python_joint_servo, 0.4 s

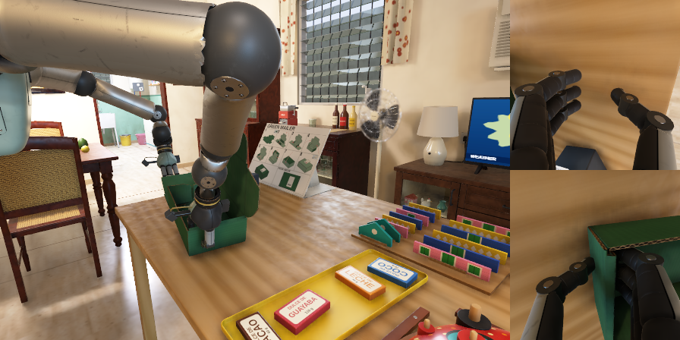R joints 81 44 -117 113 -36 -10 68, 438 -87 42, 7 43 -90, 13 89 43, 4, tips 0 -7 144, 23 14 145, 0 14 145, -23 14 145. L joints 84 58 -113 76 -57 26 11, 520 377 56, -6 -40 -92, 16 90 -40, 38, tips 0 30 144, 23 -26 146, 0 -26 146, -23 -26 146. Torso joints 776. Base. Camera 151 -751 411, 55 80 -25, 82 -58 -4
right.servo_j([1.418, 0.768, -2.033, 1.968, -0.635, -0.170, 1.181])
right.gripper.move(0.004)
right.move_thumb(0.000, -0.007, 0.144)
right.move_index(0.023, 0.014, 0.145)
right.move_middle(0.000, 0.014, 0.145)
right.move_ring(-0.023, 0.014, 0.145)
left.servo_j([1.467, 1.012, -1.967, 1.332, -0.999, 0.462, 0.193])
left.gripper.move(0.038)
left.move_thumb(0.000, 0.030, 0.144)
left.move_index(0.023, -0.026, 0.146)
left.move_middle(0.000, -0.026, 0.146)
left.move_ring(-0.023, -0.026, 0.146)
torso.move(0.776)
base.move(0.000, 0.000, 0.000)

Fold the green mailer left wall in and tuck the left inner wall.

right.servo_j([1.412, 0.765, -2.036, 1.962, -0.632, -0.171, 1.177])
right.gripper.move(0.000)
right.move_thumb(0.000, 0.007, 0.137)
right.move_index(0.023, 0.003, 0.141)
right.move_middle(0.000, 0.003, 0.141)
right.move_ring(-0.023, 0.004, 0.141)
left.servo_j([1.472, 1.013, -1.968, 1.257, -1.029, 0.598, 0.127])
left.gripper.move(0.040)
left.move_thumb(0.000, 0.029, 0.145)
left.move_index(0.023, -0.028, 0.147)
left.move_middle(0.000, -0.028, 0.147)
left.move_ring(-0.023, -0.028, 0.147)
